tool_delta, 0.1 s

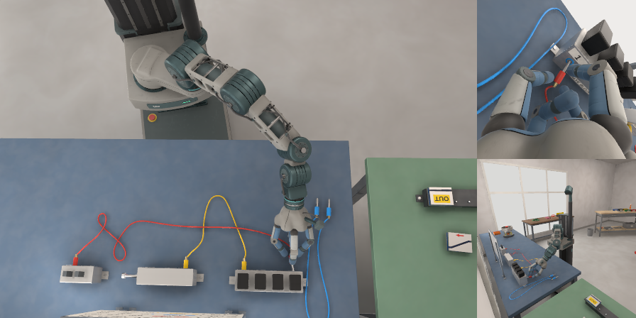R 103 1260 96, -2 62 -79, -100 0 3, 21, tips 0 -20 157, 39 0 158, 0 21 158, 24 0 99. Base. Camera 1292, -5 95 30, 100 5 0

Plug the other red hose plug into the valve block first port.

R491503506500500500500t500499500i500500500m500500500r500500501 B500500500
